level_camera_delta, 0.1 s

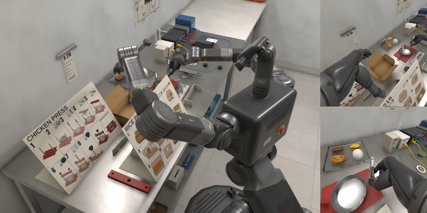R 53 959 1464, -51 84 -18, -31 2 95, 8, tips 15 29 124, 16 59 125, 6 45 62, -10 43 56, -22 42 51. L -116 686 1021, 28 93 24, 65 0 -76, 96, tips 15 24 117, 21 -117 117, 4 -118 118, -12 -118 115, -28 -115 95. Base. Camera 1031, 0 64 77, 100 0 0

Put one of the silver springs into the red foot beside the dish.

R500499500500500500499t500499500m500500501r500500500l501499500 L500500500500500500500t500500500i500500501m500500500l500500499 B500500500
